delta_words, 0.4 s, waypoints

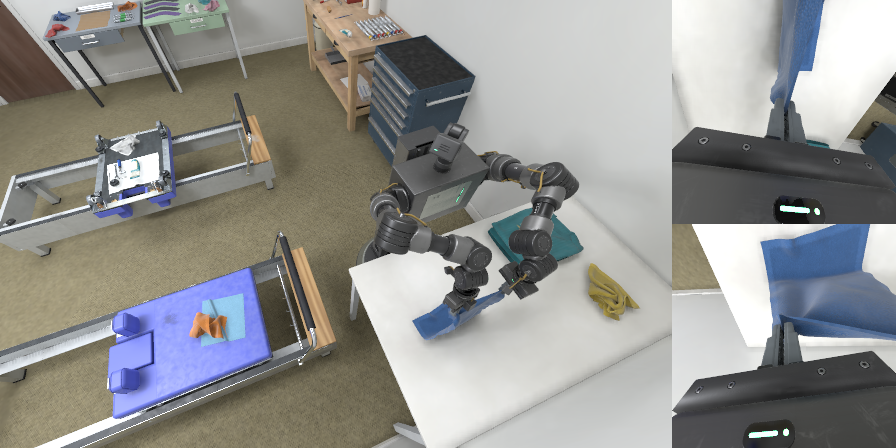R 396 998 277, 4 97 -23, 86 8 51, 4. L 586 988 350, 0 100 1, -36 -1 93, 3. Base. Camera 2081, -2 84 54, 100 2 0

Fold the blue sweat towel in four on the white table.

R down 3 near 3 tipaway 0 close 1 L right 2 down 3 near 3 tipaway 0 close 3 B500500500
